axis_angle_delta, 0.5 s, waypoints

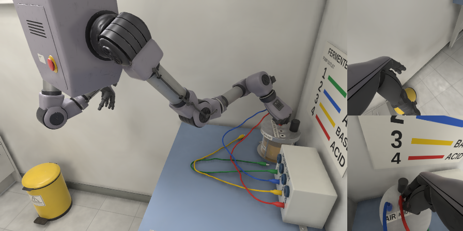R 634 -441 176, 42 8 -91, -9 -99 -13, 0, tips 12 35 126, 21 58 128, 5 43 122, -12 43 56, -28 41 51. L 211 306 154, -47 -2 -88, -78 -47 42, 96, tips 15 12 123, 26 -105 124, 5 -106 125, -16 -106 122, -40 -102 103. Base. Camera -289 -712 713, 61 62 -50, 70 -72 -4

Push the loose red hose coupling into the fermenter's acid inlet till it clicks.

right position: 0.2 -0.2 0.0; rotation: 0.96 0.25 0.10 0.2; gripper: 0.0; thumb: 0.5 2.8 -1.0; index: -0.2 -2.0 -0.7; middle: 0.0 -0.3 -0.2; ring: 0.0 0.0 0.0; little: 0.0 0.0 0.0
left position: 0.0 0.1 0.0
base: 0.0 0.0 0.0
